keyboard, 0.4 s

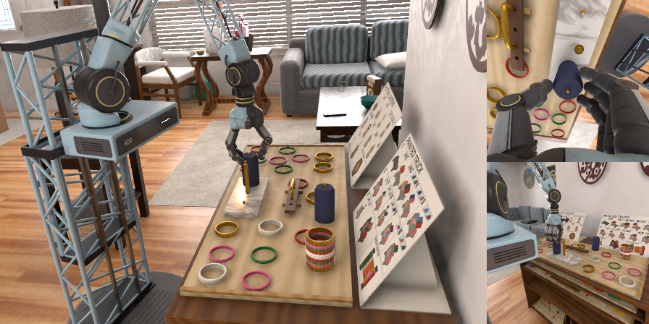R -23 580 1394, 0 100 0, -100 0 0, 58, tips 0 -40 176, 30 28 177, 0 41 179, -30 30 177. Base. Camera 723, -3 40 92, 100 7 0

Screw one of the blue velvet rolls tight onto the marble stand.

> a1 r15 q19 z3 thumb 0 -2 1 index 0 7 0 middle 0 -2 -1 ring 0 6 0
